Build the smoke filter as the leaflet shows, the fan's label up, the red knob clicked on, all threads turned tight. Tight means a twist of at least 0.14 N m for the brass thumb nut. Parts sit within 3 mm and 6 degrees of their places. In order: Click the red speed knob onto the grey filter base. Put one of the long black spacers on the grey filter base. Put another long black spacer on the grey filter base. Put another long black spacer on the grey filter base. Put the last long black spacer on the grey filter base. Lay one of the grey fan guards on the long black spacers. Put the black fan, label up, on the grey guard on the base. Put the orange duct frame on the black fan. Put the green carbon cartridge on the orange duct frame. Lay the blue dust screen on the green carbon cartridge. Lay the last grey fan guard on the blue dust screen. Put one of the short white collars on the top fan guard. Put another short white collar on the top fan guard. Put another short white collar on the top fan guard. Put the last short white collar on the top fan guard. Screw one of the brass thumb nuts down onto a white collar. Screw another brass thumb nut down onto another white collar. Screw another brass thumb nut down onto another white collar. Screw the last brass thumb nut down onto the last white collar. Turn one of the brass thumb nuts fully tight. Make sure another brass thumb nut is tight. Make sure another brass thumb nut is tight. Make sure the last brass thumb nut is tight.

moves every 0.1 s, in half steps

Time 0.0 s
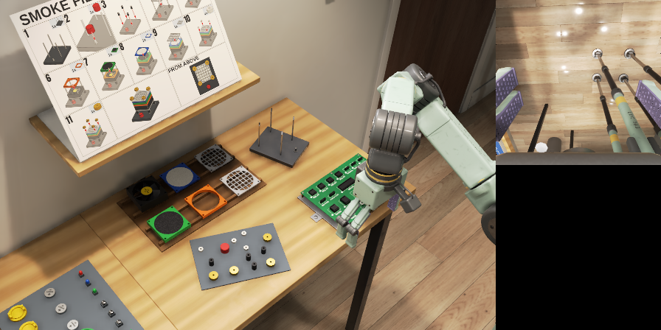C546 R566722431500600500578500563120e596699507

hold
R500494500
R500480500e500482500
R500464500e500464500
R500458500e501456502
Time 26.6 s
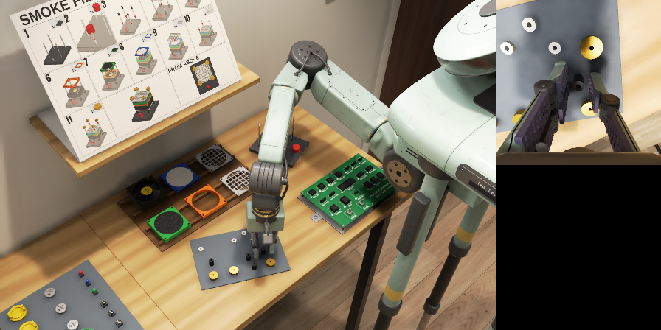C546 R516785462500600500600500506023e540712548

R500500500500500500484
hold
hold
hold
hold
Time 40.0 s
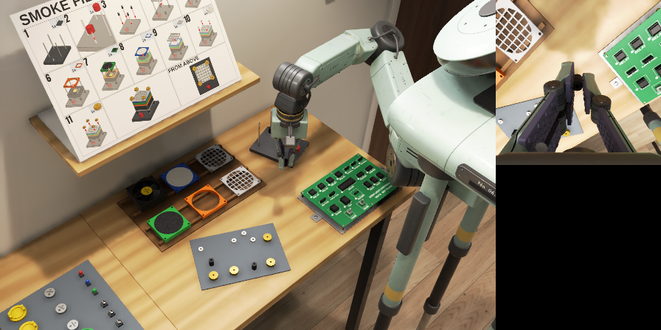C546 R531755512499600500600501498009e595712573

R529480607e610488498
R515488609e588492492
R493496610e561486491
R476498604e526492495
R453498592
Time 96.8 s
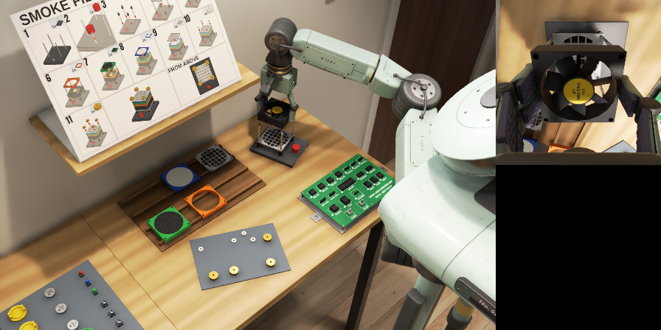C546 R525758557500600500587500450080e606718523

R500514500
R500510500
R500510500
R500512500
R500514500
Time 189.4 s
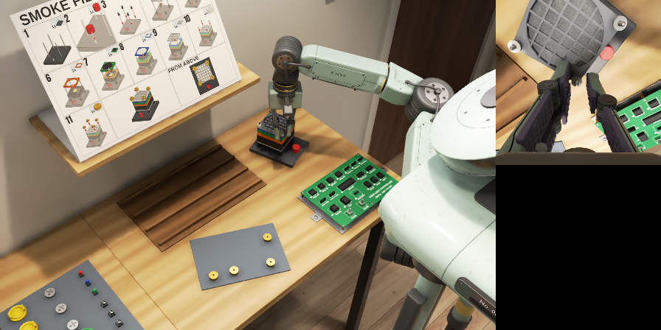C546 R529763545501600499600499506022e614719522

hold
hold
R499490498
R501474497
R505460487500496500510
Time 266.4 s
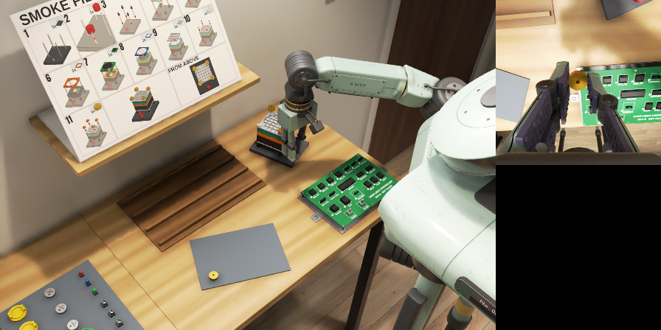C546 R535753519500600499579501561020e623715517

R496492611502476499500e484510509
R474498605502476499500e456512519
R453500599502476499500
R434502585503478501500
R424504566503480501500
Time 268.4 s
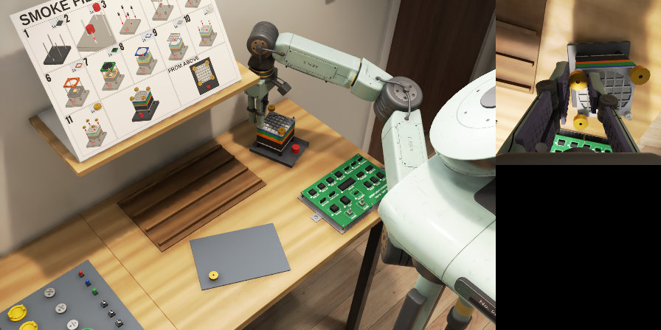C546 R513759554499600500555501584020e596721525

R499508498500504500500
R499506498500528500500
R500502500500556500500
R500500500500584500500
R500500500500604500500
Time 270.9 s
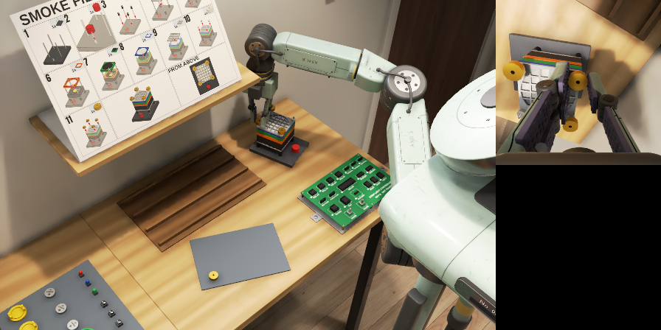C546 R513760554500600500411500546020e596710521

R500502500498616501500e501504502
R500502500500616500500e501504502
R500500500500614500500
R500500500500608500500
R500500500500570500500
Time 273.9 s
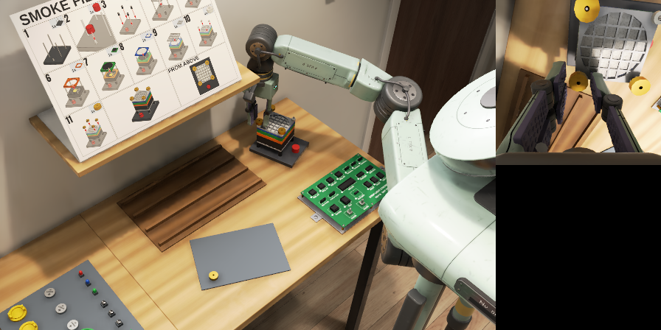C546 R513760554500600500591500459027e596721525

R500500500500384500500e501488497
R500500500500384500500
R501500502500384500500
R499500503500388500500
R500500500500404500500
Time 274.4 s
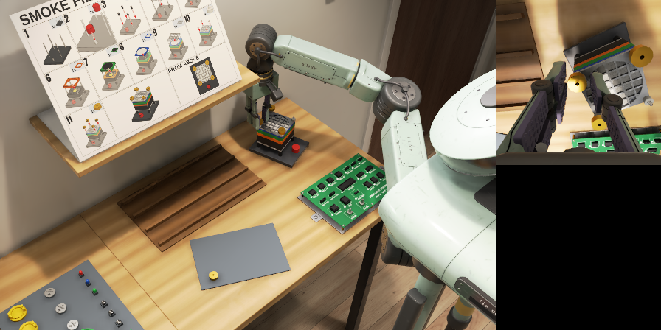C546 R513761554500600500576500564027e596722525

R499500498500430500488
R500500500500484500500
R500500500500538500500
R500500500500580500500
R500500500500598500500
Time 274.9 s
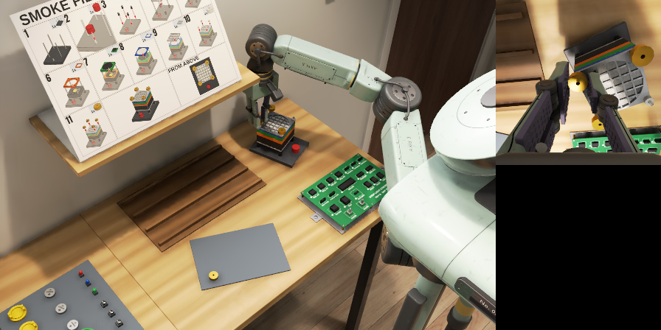C546 R513761554500600500587500550020e596722525

R500500500500606500493
R500500500500608500504
R500500500500606500500
R498500501500606500500
R498500501500608500500
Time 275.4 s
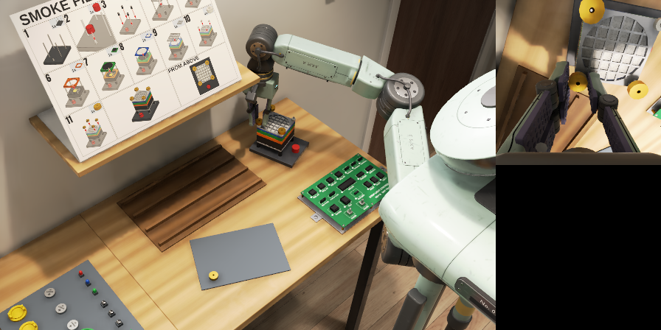C546 R513761554500600500590500456020e597718524

R498500501500606500500
R498500501500606500500
R498500501500610500500
R498500501500606500500
R496500502500606500500e497470488
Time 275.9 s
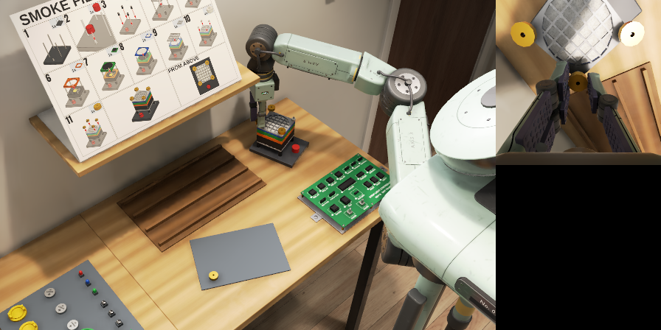C546 R513761554500600500526500403020e597713522

R496500502500610500500
R496500502502610499500e497496499
R496500502502608499500
R497500503500608500500
R499500503501608502500e501504502
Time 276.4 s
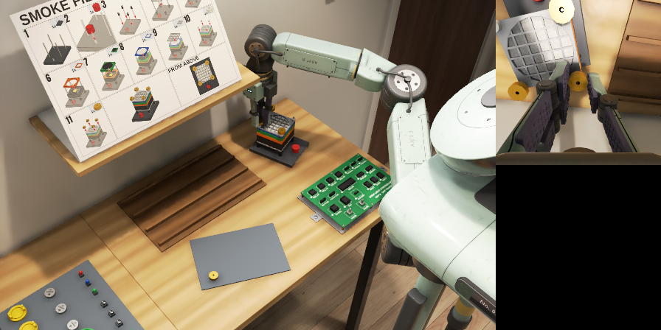C546 R513761554500600499434500425020e596709521

R499500503501608502500
R499500503500606500500e499496498
R499500503500608500500e499506503
R499500503502606499500
R499500503502606499500e498494496
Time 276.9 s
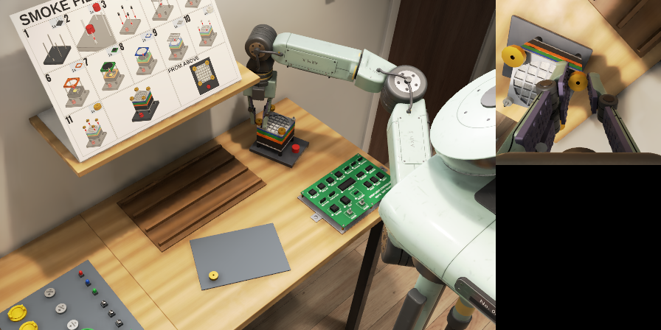C546 R513761554500600500401500512020e596710521

R499500503500608500500e500500500
R499500503500610500500e499506503
R499500503500606500500
R499500503500608500500
R499500503500608500500
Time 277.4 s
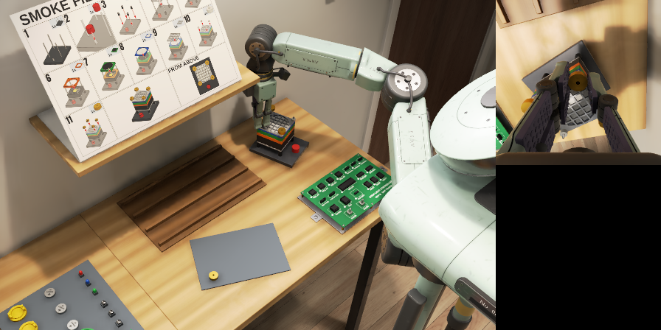C546 R513761554500600499462500593020e596708520

R499500503500600500500
R499500503500566500500
hold
hold
hold
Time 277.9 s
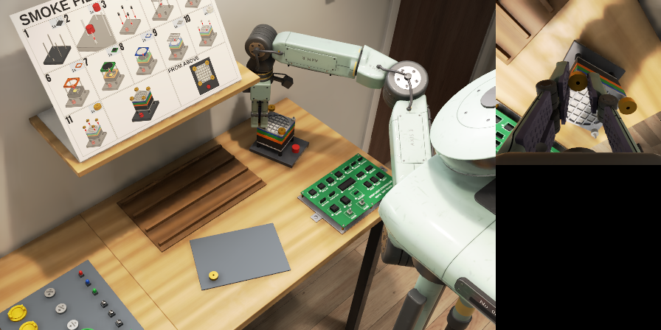C546 R513761554500600499500501600020e596705519

R499500503502454499510
R498500501502406499507
R498500501501384502500
R500500500498384501500
R501500502500386500500
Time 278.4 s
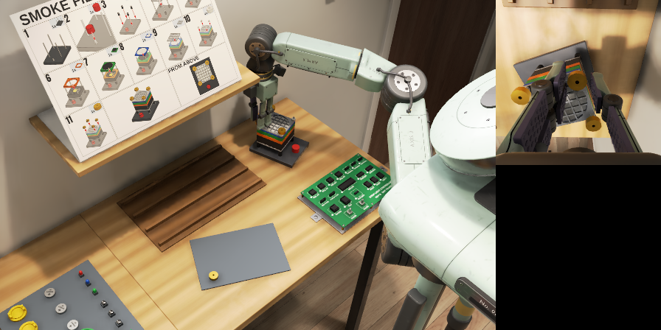C546 R513760554500600500425500566027e596709521

R498502501500384500500
R499502498500386500500
R499500498500384500500
R500500500500384500500e500526509
R500500500501386502500
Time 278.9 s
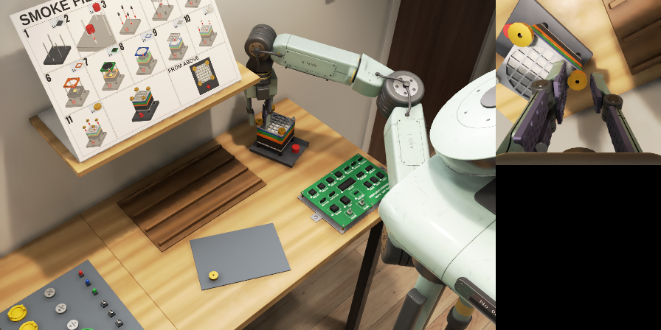C546 R513761554500600500405500469027e596716523

R500500500500386500500
R502500499500386500500
R500500500500386500500
R500502500500384500500
R499500498500386500500
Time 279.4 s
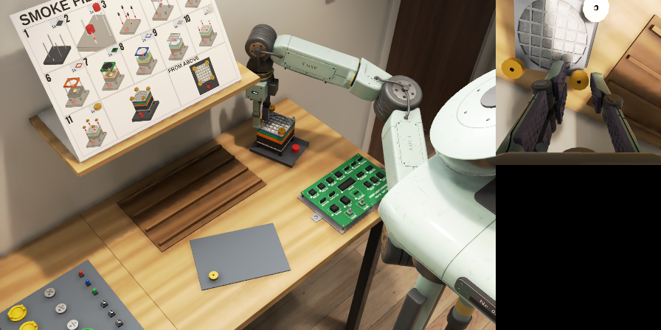C546 R513761554500600500478500402027e596720525

R502500499500384500500e506496498
R500500500500384500500
R500498500500384500500
R500500500500384500500
R500502500500386500500e503490497
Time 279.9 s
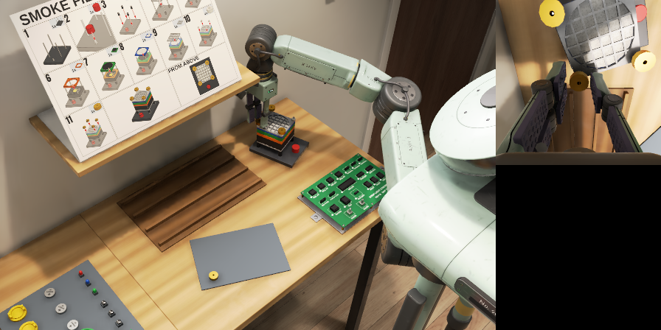C546 R513761554500600500573500432027e596722525

R500500500500384500500
R500498500500384500500
R501500502500386500500
R501502502500386500500e502496499
R500500500500384500500e502482495
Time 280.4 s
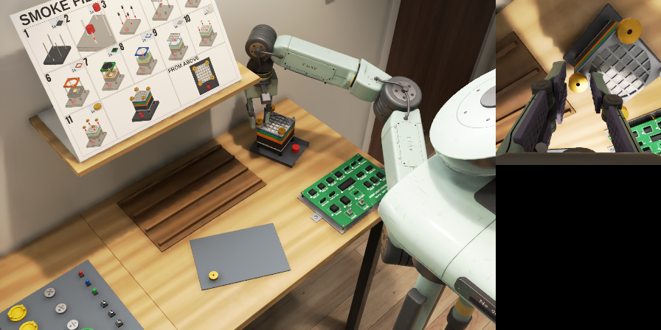C546 R513761554500600500596500528027e596721525

R500498500500388500500
R500500500500402500500
R498500501500430500488
R500500500500484500500
R500500500500540500500
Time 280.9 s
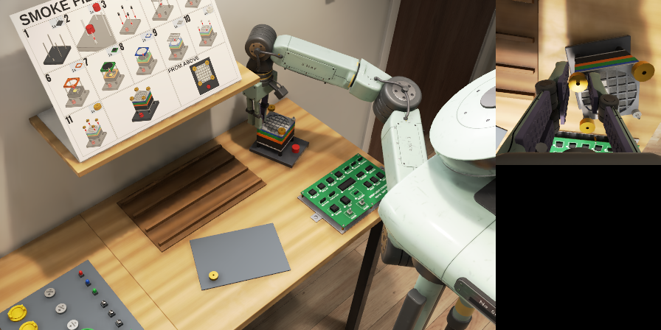C546 R513761554500600500568500573021e596721525

R500500500500578500500
R500500500500600500500
R500500500500608500493
R500500500500608500500
R499500498500606500504
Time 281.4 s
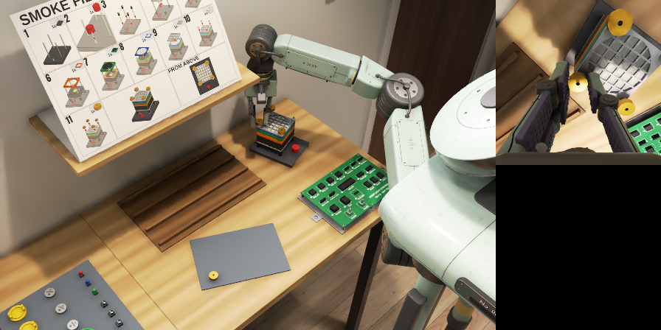C546 R513761554500600500600500503020e596718524

R499500498500608500500
R497500499500610500500
R497500499500608500500
R497500499500606500500
R497500499500608500500
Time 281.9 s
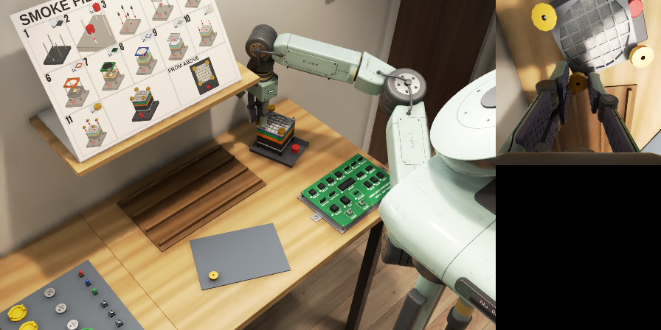C546 R513761554500600500551500414020e597713522

R496500500500608500500
R496500502500610500500e500488496
R496500502501610502500e500498500
R496500502501606502500
R496500502501608502500e500490496
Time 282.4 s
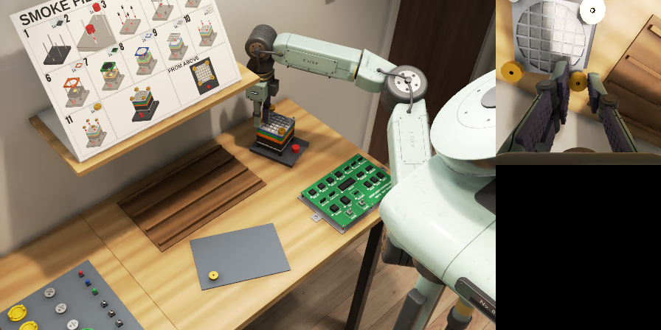C546 R513761554500600499458500409020e597710521

R496500502500608500500e499506503
R497500503500610500500
R497500503502606499500e498502501
R497500503503606501500e501506502
R497500503503608501500
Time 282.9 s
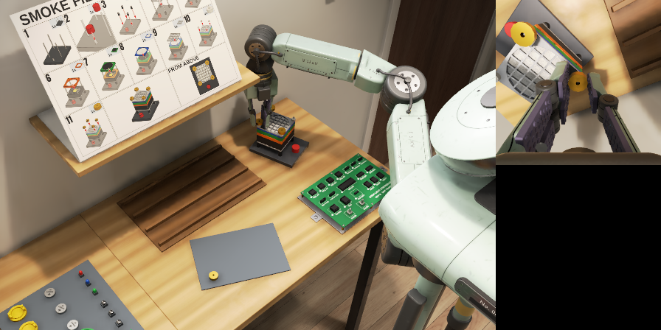C546 R513761554500600500401500484020e596711521

R499500503501608502500e501492497
R499500503500608500500e501504502
R499500503500608500500
R499500503500608500500e499504503
R499500503500608500500e499506503
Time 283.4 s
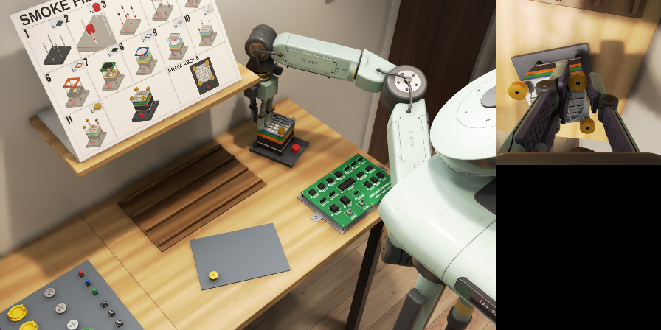C546 R513761554500600500431500572020e596710521

R499500503500608500500
R499500503500608500500
R499500503500600500500
R499500503500564500500
hold
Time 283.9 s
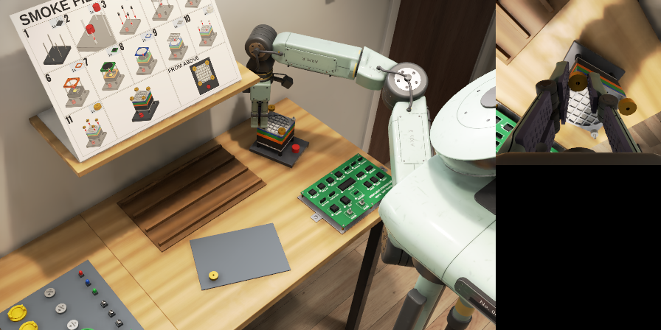C546 R513761554500600500499500600020e596707520

R499500503500504500500
hold
hold
R499500503500456500510
R499500503501412502507
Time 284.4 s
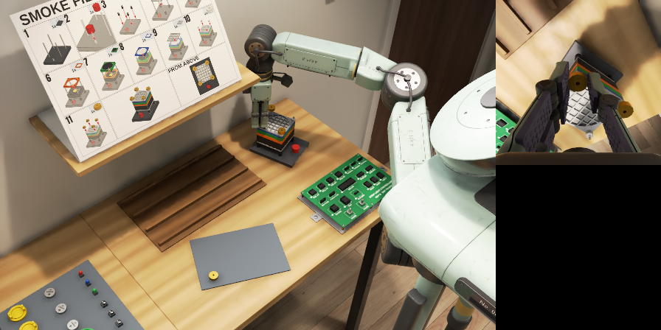C546 R513761554500600499482501598023e596707520

R499500503501392502500e504532514
R502500499502390499500
R499500498502392499500
R499500498500394500500
R500500500500392500500
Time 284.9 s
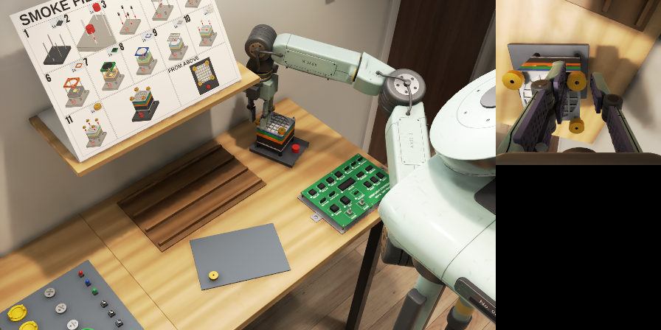C546 R513761554500600500413500549027e596714522

R500502500500392500500
R500502500500392500500
R500500500500392500500
R500500500500392500500
R499500498500394500500
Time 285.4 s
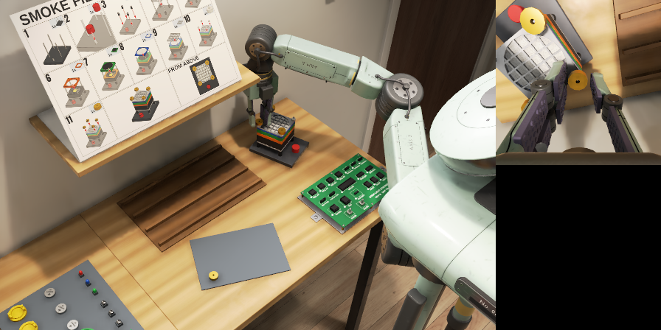C546 R513761554500600500415500447027e596718524

R500500500500392500500
R500500500500392500500
R500500500500394500500e500502500
R502500499500392500500e506494498
R502500499500392500500
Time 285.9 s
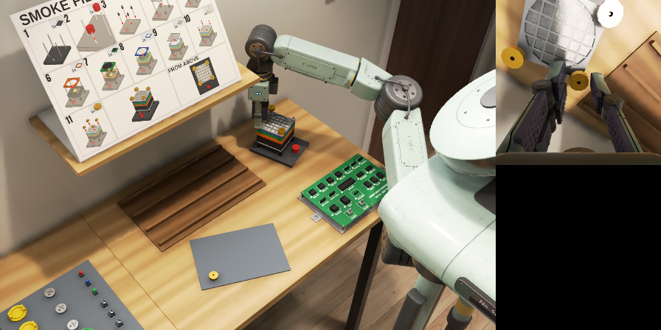C546 R513761554500600500486500401027e596720525

R500500500500394500500
R500502500500392500500
R500500500500392500500e503492497
R500498500500394500500
R500498500500392500500
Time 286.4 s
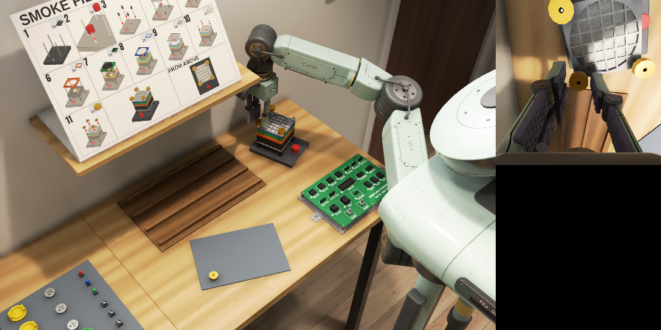C546 R513761554500600500580500440027e596720525

R500502500500394500500
R500502500500392500500e504504500
R500500500500392500500e505486496
R501498502500394500500
R501500502500394500500
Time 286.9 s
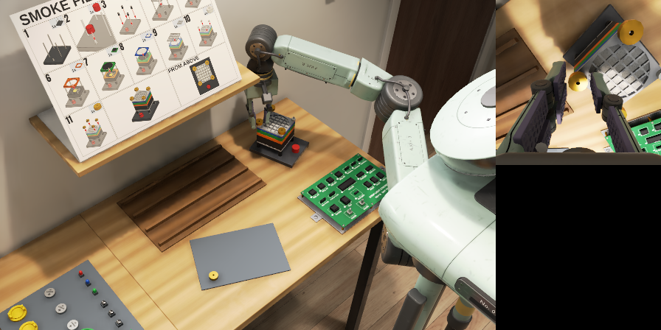C546 R513761554500600500595500532027e596720525

R498500501500394500500
R498500501500408500500
R500500500500432500487
R500500500500484500500
R500500500500538500500
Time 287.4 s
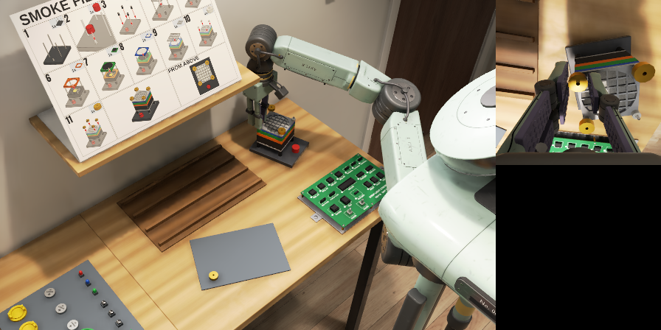C546 R513761554500600500567500574021e595723525

R500500500500578500500
R500500500500600500500
R500500500500608500493
R500500500500608500500
R500500500500608500500
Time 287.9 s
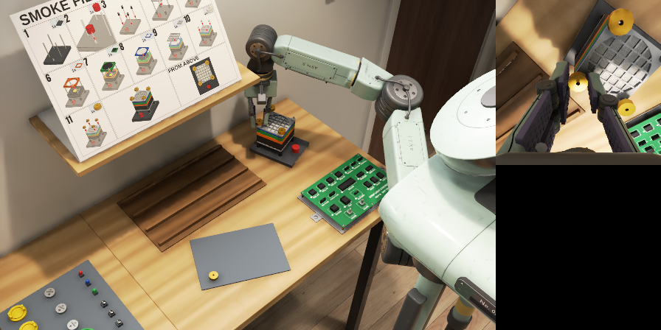C546 R513761554500600500600500494020e596720525

R500500500500606500500e503476492
R498500501500608500500
R498500501500608500500
R498500501500606500500
R498500501500606500500
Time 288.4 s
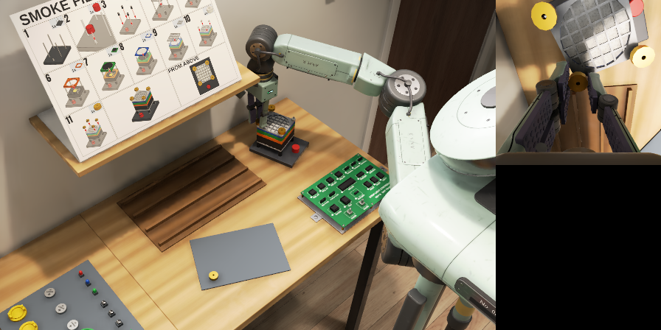C546 R513761554500600500559500419020e597714523

R498500501500606500500
R498500501500606500500
R498500501500606500500
R496500502500610500500e497496499
R496500502502610499500
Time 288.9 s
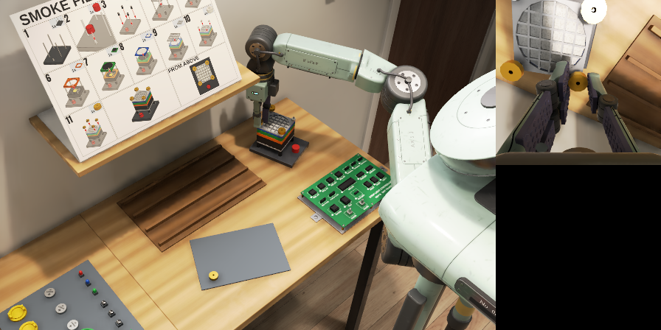C546 R513761554500600499458499409020e597710521

R496500502502608499500e498494496
R499500503500606500500e501506502
R499500503500606500500e502510504
R499500503500608500500
R499500503502610499500e500502500
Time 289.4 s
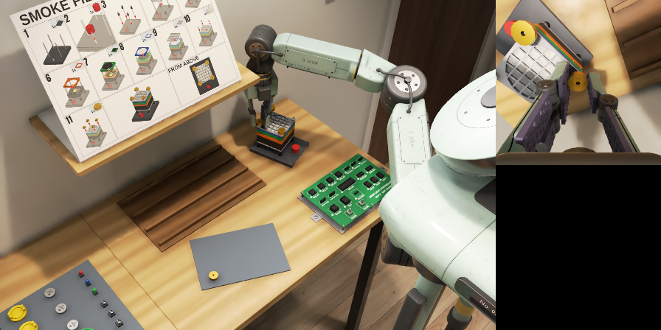C546 R513761554500600499401500483020e596710521

R499500503502610499500
R499500503500608500500e499494498
R499500503500608500500e501504502
R499500503500606500500e499506503
R499500503502608499500
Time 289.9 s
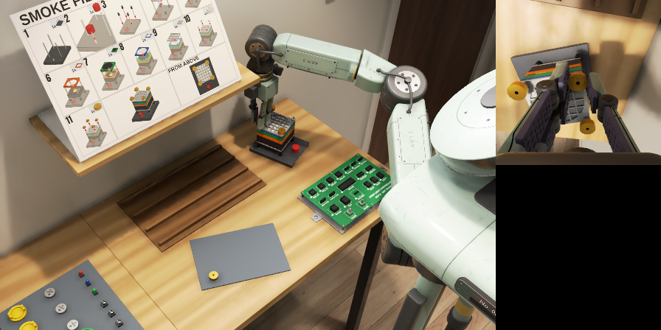C546 R513761554500600499424500565020e597710521

R499500503502606499500e498490496
R499500503500608500500e501504502
R499500503500602500500
R499500503500564500500
R499500503500526500500
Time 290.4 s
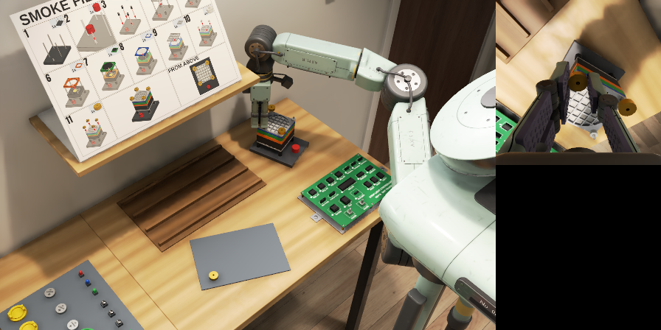C546 R513761554500600500498500600020e596709520

hold
hold
R499500503501456502510
R499500503501414502507
R498500501500392500500e500528511
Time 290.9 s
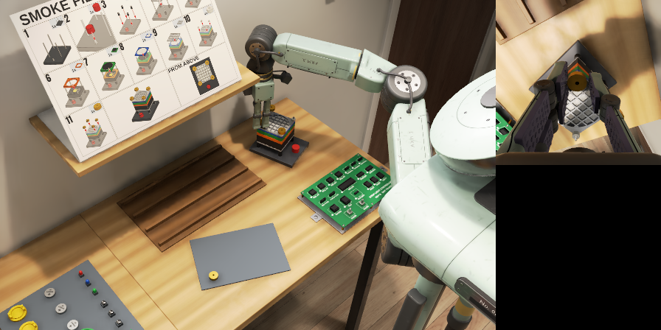C546 R513761554500600500462500593026e597710521

R500500500500390500500
R500500500500392500500
R500500500500394500500
R499500498500392500500
R499500498500392500500
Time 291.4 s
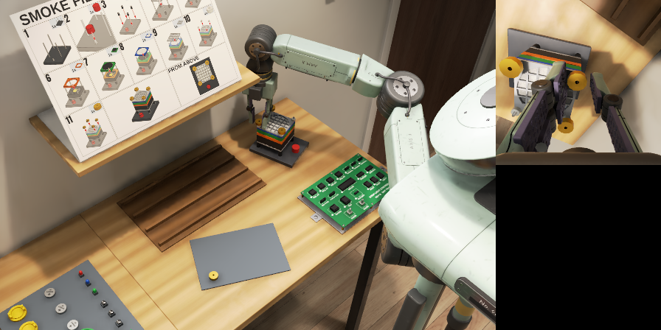C546 R513761554500600500402500521027e596716523

R500500500501394502500
R500500500501392502500
R500500500500392500500
R500500500502392499500
R500500500500392500500
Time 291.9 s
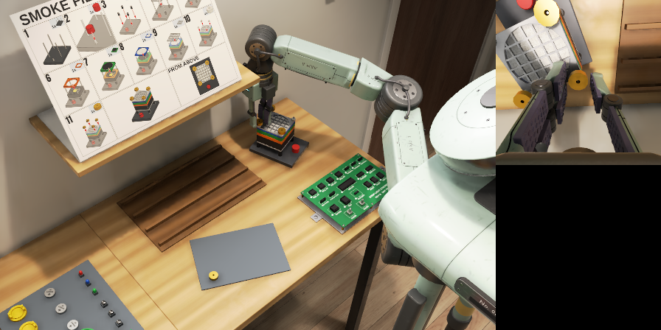C546 R513761554500600500428500431027e596720525

R500500500500392500500e500500500
R500502500500392500500
R502500499500392500500
R502500499500392500500
R500500500500390500500e500500500
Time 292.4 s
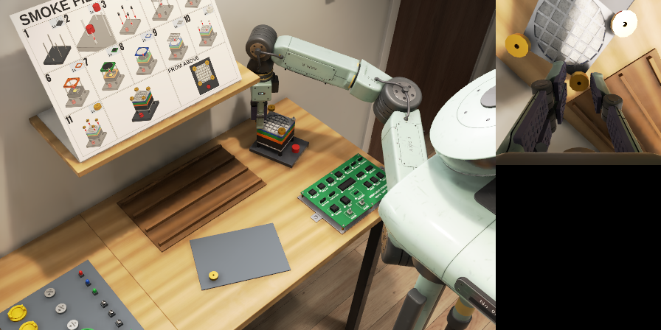C546 R513761554500600500516500401027e596722525

R499500498500394500500e502484495
R500498500500392500500
R501500502500392500500
R501500502500394500500
R500502500500392500500e502496499
